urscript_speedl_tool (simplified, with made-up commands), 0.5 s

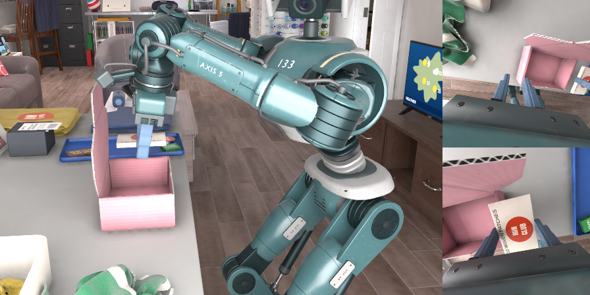R -201 365 1179, -10 100 0, -14 -1 99, 73. L -144 283 856, -20 96 18, -14 -21 97, 28. Base. Camera 485, 0 32 95, 100 0 0

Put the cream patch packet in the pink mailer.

right: speedl(in_tool([0.017, -0.266, 0.010, 0.00, 0.01, -0.01]), a=5)
right: rq_move(91)
left: speedl(in_tool([0.000, 0.000, 0.000, 0.00, 0.00, 0.00]), a=5)
left: rq_move(189)
set_base([0.000, 0.000, 0.000])
